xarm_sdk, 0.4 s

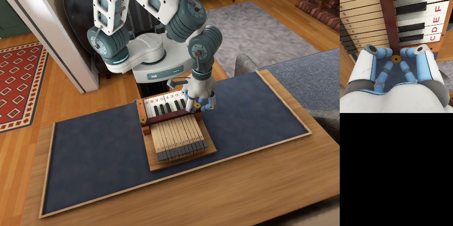R 410 107 109, 0 0 -100, -58 81 0, 35, tips 0 -27 157, 27 0 157, 0 27 157, -27 0 158. Base. Camera 751 -75 621, -55 11 -83, 29 96 -6
arm.set_servo_cartesian([409.5, 106.5, 108.9, 179.9, 0.0, -144.4])
arm.set_gripper_position(186)
arm.move_thumb(0.0, -27.1, 157.0)
arm.move_index(27.1, 0.0, 157.2)
arm.move_middle(0.0, 27.1, 157.2)
arm.move_ring(-26.9, 0.0, 157.6)
base.move(0.0, 0.0, 0.0)

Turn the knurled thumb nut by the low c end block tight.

arm.set_servo_cartesian([409.6, 106.7, 108.1, 179.8, 0.0, -89.5])
arm.set_gripper_position(162)
arm.move_thumb(0.0, -23.1, 157.0)
arm.move_index(23.1, 0.0, 157.3)
arm.move_middle(0.0, 23.1, 157.2)
arm.move_ring(-21.9, 0.0, 157.6)
